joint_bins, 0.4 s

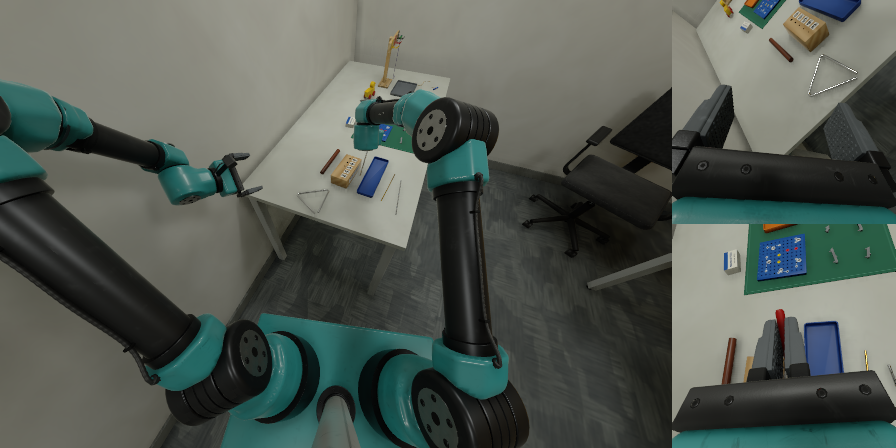R joints -17 61 67 78 -34 103, 859 -30 193, 86 -14 -49, -19 -98 -5, 7. L joints 29 19 120 88 45 -11, 518 342 253, 74 -55 -38, -64 -42 -64, 94. Camera 40 9 748, 55 7 -83, 13 -99 0

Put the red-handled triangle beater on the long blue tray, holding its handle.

146 137 102 236 127 21 0 128 128 128 128 128 128 255
